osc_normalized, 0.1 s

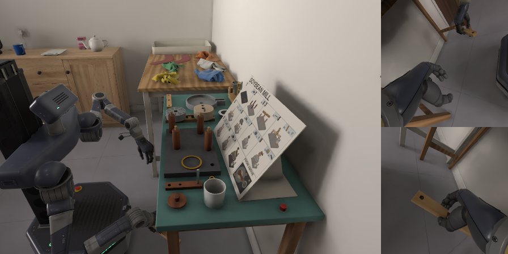R 435 -161 299, 1 0 -100, 63 78 1, 23, tips 15 28 124, 24 66 125, 6 66 125, -10 43 56, -22 42 51. L 358 222 423, 0 0 -100, -71 71 0, 43, tips 15 -18 124, 24 -75 125, 6 -76 125, -10 -40 66, -22 -39 60. Base. Camera 558 -886 1301, 6 86 -51, 100 -7 -1

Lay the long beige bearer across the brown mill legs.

[-0.103, -0.047, 0.084, 0.000, 0.000, 0.000, 0.83, 0.000, 0.000, 0.000, 0.000, 0.000, 0.000, 0.000, 0.000, 0.000, 0.000, 0.000, 0.000, 0.000, 0.000, 0.000, 0.000, 0.000, 0.000, 0.000, 0.000, 0.000, 0.10, 0.000, 0.000, 0.000, 0.000, 0.000, 0.000, 0.000, 0.000, 0.000, 0.000, 0.000, 0.000, 0.000, 0.000, 0.000, 0.000, 0.000, 0.000]
